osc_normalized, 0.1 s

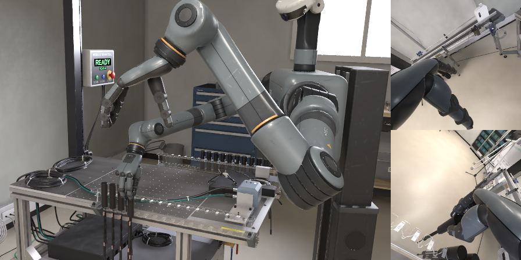R 573 -97 62, 0 0 -100, 32 95 0, 17, tips 17 29 123, 25 63 125, 6 62 125, -14 43 56. L 462 393 414, 0 0 -100, -100 0 0, 96, tips 17 13 122, 29 -106 123, 6 -107 125, -18 -107 121. Base. Camera 328 1175 570, 3 -98 -21, -100 -3 3

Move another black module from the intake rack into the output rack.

[0.000, 0.000, 0.000, 0.000, 0.000, 0.000, 0.95, 0.000, 0.000, 0.000, 0.000, 0.000, 0.000, 0.000, 0.000, 0.000, 0.000, 0.000, 0.000, 0.000, 0.000, 0.000, 0.000, 0.000, 0.000, -1.00, 0.000, 0.000, 0.000, 0.000, 0.000, 0.000, 0.000, 0.000, 0.000, 0.000, 0.000, 0.000, 0.000, 0.000, 0.000]
